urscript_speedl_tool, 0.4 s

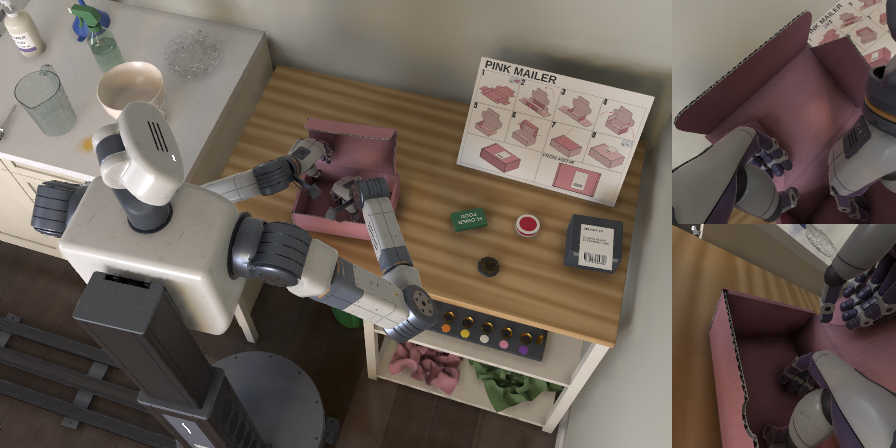R -79 1581 1022, 1 100 1, -53 0 85, 54, tips 15 13 124, 21 83 125, 4 80 125, -13 81 121, -28 82 109. L -135 1473 1088, 20 93 31, -51 37 -77, 21, tips 15 -29 124, 21 -65 125, 5 -65 125, -12 -65 121, -28 -68 109. Base. Camera 2399, -6 85 52, 100 7 0

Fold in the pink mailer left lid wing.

speedl(in_tool([0.000, 0.000, 0.000, 0.00, 0.00, 0.00]), a=5) # right
rq_move(152) # right
set_thumb([0.000, 0.000, 0.000]) # right
set_index([-0.001, -0.003, 0.000]) # right
set_middle([0.000, 0.000, 0.000]) # right
set_ring([0.000, 0.000, 0.000]) # right
set_little([0.000, 0.000, 0.000]) # right
speedl(in_tool([0.048, 0.129, -0.068, -0.31, 0.11, 0.38]), a=5) # left
rq_move(199) # left
set_thumb([0.000, 0.000, 0.000]) # left
set_index([0.000, 0.000, 0.000]) # left
set_middle([-0.003, 0.000, 0.001]) # left
set_ring([0.000, 0.000, 0.000]) # left
set_little([0.000, 0.000, 0.000]) # left
set_base([0.000, 0.000, 0.000])
